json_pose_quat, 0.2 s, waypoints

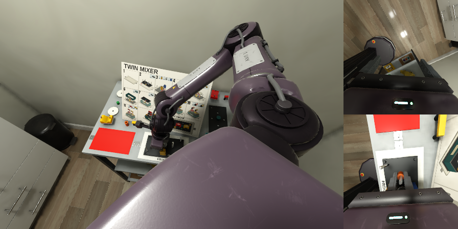R 350 -201 33, 18 12 -98, 58 -81 0, 16. L 338 301 193, 0 0 -100, 100 0 0, 110. Base. Head -46 56. Camera 104 -51 687, 39 -41 -83, -72 -69 0
{"right": {"position": [0.350, -0.201, 0.033], "rotation": [0.032, -0.946, -0.304, -0.103], "gripper": 0.016}, "left": {"position": [0.338, 0.301, 0.193], "rotation": [0.002, -0.707, -0.707, -0.001], "gripper": 0.110}, "base": [0.000, 0.000, 0.000], "head": [-0.807, 0.969]}

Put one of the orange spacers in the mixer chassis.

{"right": {"position": [0.350, -0.201, 0.031], "rotation": [0.031, -0.947, -0.304, -0.102], "gripper": 0.027}, "head": [-0.804, 0.969]}
